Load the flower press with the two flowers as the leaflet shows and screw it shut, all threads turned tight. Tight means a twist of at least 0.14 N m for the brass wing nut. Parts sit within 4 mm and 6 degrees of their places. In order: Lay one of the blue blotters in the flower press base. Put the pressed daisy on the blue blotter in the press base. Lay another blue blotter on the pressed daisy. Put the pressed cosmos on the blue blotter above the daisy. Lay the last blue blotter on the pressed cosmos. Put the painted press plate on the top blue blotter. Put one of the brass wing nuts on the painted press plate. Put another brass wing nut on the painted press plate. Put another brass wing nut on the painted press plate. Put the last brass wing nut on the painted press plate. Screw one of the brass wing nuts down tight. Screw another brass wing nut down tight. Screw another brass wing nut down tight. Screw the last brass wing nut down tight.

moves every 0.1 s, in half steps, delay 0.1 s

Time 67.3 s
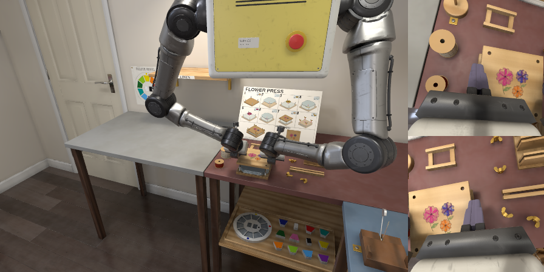C525 R570639487527571565592499462000e605582395 L534639502525571566593502463000e452572495

hold
R491500502501500502500 L509500495
R491502502 L509504495
R491506502 L509506495497502497500
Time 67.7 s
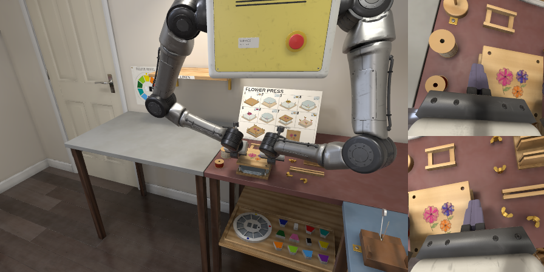C525 R570639487528571565592498462000e605582395 L534639502525570566593502463000e452572494

R491508502 L509508495
R493508504 L509508495
R493506504 L509510495
R493504504
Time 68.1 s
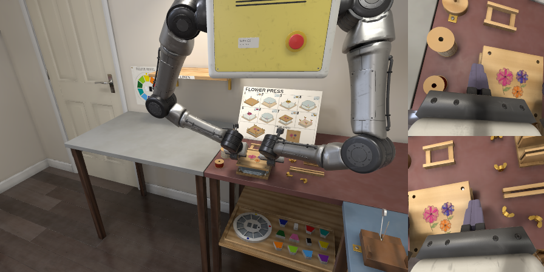C525 R570641487528571565592498462000e605582395 L534641502526571566593501463000e452573494

hold
hold
hold
R493504504 L509506495
R493512504 L509514495
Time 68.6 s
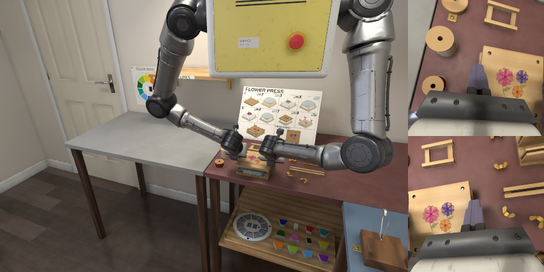C525 R570642486528571565592498462000e604582396 L534642502525571566593501463000e453573494

R493518504 L509518495
R494518502 L509516495
R502510499 L502510499
R509496495 L493498504
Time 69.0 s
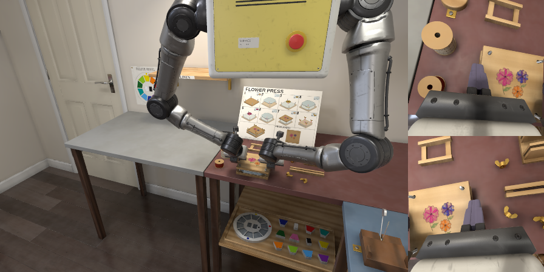C525 R570645487528571565592499462000e605583397 L534646502526571566593501463000e454574493

R513470494 L488470505
R515446492498502504540 L487444506498504501540
R510444494490504522540 L490434506491518508540e469462543
R509456492482508540540 L488440508483532517540
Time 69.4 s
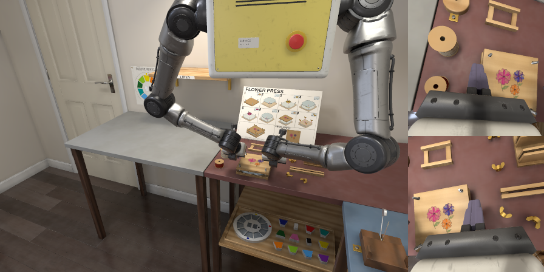C525 R572638485526572564592501461000e608581393 L532638502527572564592501460000e448569497

R511476491474510549540 L489448515480546517540
R514490485468514552536 L485458516479554513540
R515504484465516552500 L482466521484560503536
R517508483463518548500 L483470526492560494500
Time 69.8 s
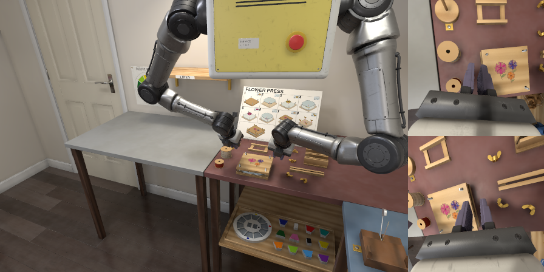C525 R575634483503589546584523451028e617580393 L529628505537582543573502432020e440554510

R517512483460520545500 L481472527501558483500
R515512481459522544500 L481476527507554478500
R514514483456526541500e513504521 L481484524513542478500
R515512481453526538500e503506519 L489492518514528483500
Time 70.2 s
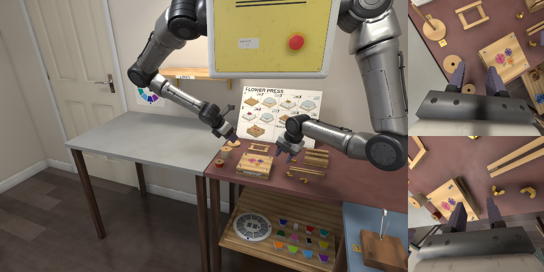C525 R579636479478595521567530432042e623581396 L525623511560576525541497409042e430541513

R514512483454528535500 L494500508508514491500
R515514484454530532500
R514516485454530529500 L501500502
R511514488457530527500
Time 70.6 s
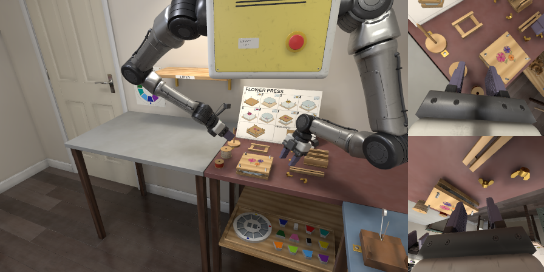C525 R582639476458591496544517412042e622582401 L524622512567571523532500405042e428541512

R506510492465524520500e486508517
R503508495475518514500e485506513
R503506497487508506500
hold
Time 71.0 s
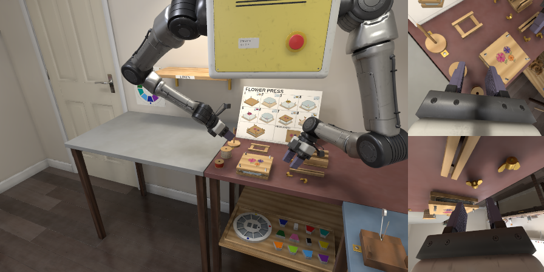C525 R583641474445582484529500404042e620583403 L524622512567571523533500405042e428541511

R500500500500500500500
hold
R497504500
R494526500
